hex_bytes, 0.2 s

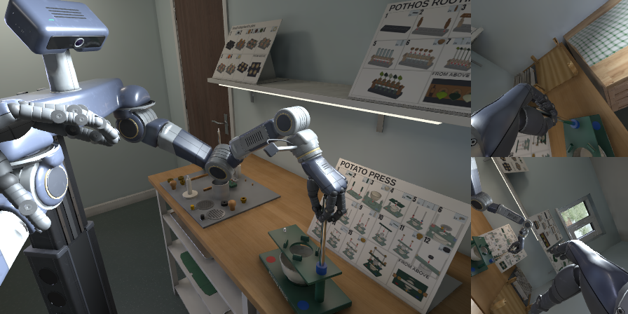R -195 136 310, 70 71 11, 49 -58 66, 96, tips 15 -12 123, 21 106 124, 4 106 125, -13 107 122, -28 104 102. L 184 394 595, -1 100 2, -64 -2 77, 0, tips 17 -41 124, 23 -50 124, 6 -60 125, -10 -41 58, -21 -39 53. Base. Camera 675, -2 37 93, 100 6 0

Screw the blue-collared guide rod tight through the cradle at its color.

8008008008008008000008008008008008008008008008008008008008008008007F57FF7FC82A808B54FFF8008008008008008008008008008017F87EF7FB7F37F7800800800
